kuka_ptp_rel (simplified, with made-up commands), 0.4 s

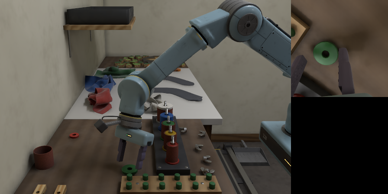R joints -23 53 -14 79 26 45 104, 693 208 33, 21 27 -94, 79 -61 0, 55. Torso joints 468. Base. Camera 635 910 444, -1 -95 -32, -100 1 0

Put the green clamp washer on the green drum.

PTP_REL {A1 0.09, A2 0.86, A3 0.66, A4 0.77, A5 1.25, A6 -1.95, A7 -0.32}
